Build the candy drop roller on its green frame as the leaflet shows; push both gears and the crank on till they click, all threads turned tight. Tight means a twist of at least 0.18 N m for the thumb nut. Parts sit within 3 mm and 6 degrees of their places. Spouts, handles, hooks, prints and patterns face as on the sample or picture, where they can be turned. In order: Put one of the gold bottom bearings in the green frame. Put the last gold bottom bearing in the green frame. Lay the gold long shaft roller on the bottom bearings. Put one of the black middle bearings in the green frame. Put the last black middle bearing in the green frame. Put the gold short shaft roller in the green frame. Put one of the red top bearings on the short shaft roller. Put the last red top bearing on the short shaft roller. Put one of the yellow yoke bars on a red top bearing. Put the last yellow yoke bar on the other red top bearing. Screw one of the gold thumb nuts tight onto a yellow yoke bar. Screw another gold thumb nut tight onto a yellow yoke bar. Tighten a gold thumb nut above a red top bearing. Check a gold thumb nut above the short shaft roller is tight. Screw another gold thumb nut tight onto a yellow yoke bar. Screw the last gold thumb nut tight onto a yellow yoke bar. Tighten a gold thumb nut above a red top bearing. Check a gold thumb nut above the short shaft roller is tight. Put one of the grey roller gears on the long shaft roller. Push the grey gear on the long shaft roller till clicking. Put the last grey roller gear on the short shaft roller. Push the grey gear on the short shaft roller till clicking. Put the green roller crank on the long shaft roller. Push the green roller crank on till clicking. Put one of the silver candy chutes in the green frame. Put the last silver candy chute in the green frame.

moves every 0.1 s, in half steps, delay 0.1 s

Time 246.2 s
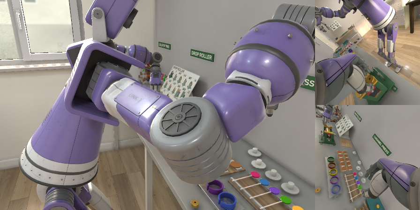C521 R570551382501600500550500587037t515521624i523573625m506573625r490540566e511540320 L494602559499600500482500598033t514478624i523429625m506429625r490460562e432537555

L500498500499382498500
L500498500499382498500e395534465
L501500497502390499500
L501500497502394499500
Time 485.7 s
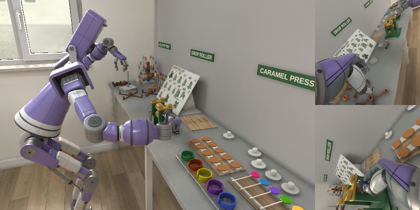C521 R514618522466500594588534532009t515535623i523560624m506560624r490540565e435607462 L429587677500600501406500534046t515484625i524423625m506422625r490460566e350585689

Rt500502500i500499500m500499500r501500500
R498500505t499494502i500502501m500503501r500500501
R495500510t500496501
R494500513
R495502515i500501500
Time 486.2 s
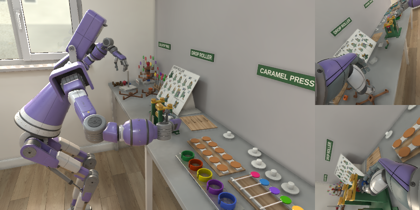C521 R514618523466500594588534532013t515533624i523561625m506562625r490540566e434607462 L429587677500600501406500534046t515484625i524423625m506422625r490460566e350585689

R495502515
R494500517
R494500517t500498501i500502501
hold
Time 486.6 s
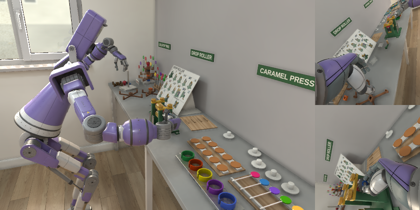C521 R514618524467500594589534532014t515532624i523561625m506562625r490540566e434607461 L429587676500600501406500534046t515484625i524423625m506422625r490460566e351585689

Ri501502501
Ri501503501m500501501
hold
R491502521t500498500
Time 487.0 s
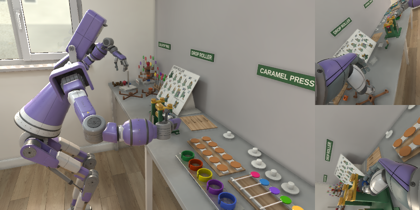C521 R514618524467500594589534531014t515532624i523561625m506562625r490540566e434607461 L429587676500600501406500534046t515484625i524423625m506422625r490460566e350585689

R488502526i501504501m500501501
R488502530
R487502533
R485502535t500498501
